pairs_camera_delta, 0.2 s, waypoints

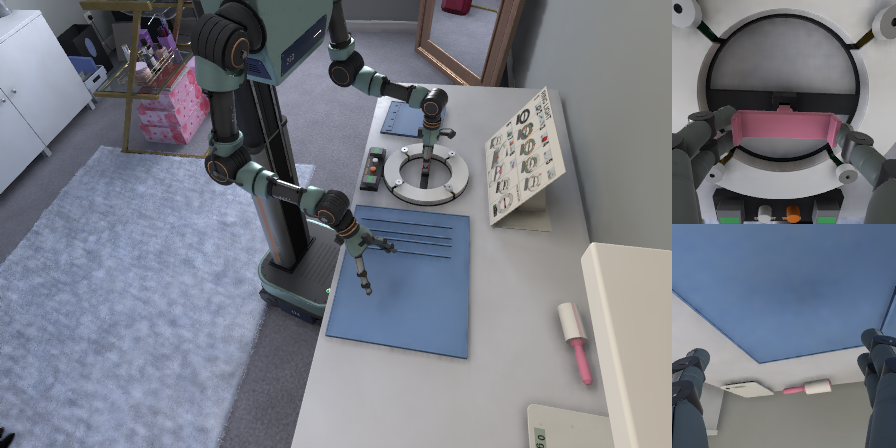R 120 123 1165, 55 70 45, 47 -70 53, 126, tips 0 -75 146, 12 74 147, -12 74 147. L 326 -233 1513, 5 65 75, -23 74 -63, 83, tips 0 52 146, 12 -48 147, -12 -48 146. Base. Camera 1121, -8 -63 -77

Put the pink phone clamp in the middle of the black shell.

R: position x=+0 y=-1 z=+0 rotation rx=+0.4 ry=+0.1 rz=+0.0 thumb thumb_x=+0 thumb_y=+0 thumb_z=+0 index index_x=+0 index_y=+0 index_z=+0 middle middle_x=+0 middle_y=+0 middle_z=+0 | L: position x=+1 y=+5 z=+7 rotation rx=+0.1 ry=+0.1 rz=-0.1 grip=-14 thumb thumb_x=+0 thumb_y=-18 thumb_z=-1 index index_x=+0 index_y=+13 index_z=+0 middle middle_x=+0 middle_y=+16 middle_z=-1 | base forward=+0 left=-1 turn_left=+0.0
